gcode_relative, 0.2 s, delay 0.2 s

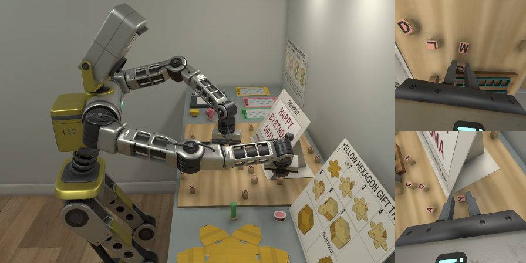R 660 -203 64, 23 60 -77, 93 -36 0, 28. L 502 -12 33, 0 0 -100, -94 35 0, 19. Base. Camera 223 -1328 790, 11 90 -43, 99 -14 -3

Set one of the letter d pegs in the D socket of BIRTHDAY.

T2 G91 G1 X-6.2 Y9.0 Z24.4 A0.0 B0.0 C-6.6 S14.4
